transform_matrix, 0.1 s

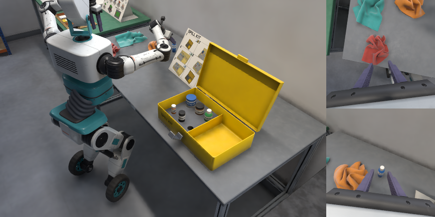R 744 -108 98, 71 -1 -71, -1 -100 0, 50. L 405 266 229, 9 0 -100, -1 -100 0, 56. Base. Camera -745 -1102 994, 62 44 -65, 58 -82 -1
right matrix: 0.706 -0.009 0.708 0.744 -0.006 -1.000 -0.007 -0.108 0.708 0.001 -0.706 0.098; gripper: 0.050
left matrix: 0.996 -0.007 0.089 0.405 -0.007 -1.000 -0.001 0.266 0.089 0.000 -0.996 0.229; gripper: 0.056
base: 0.000 0.000 0.000

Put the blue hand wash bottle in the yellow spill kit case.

right matrix: 0.706 -0.010 0.708 0.749 -0.006 -1.000 -0.007 -0.108 0.708 0.001 -0.706 0.093
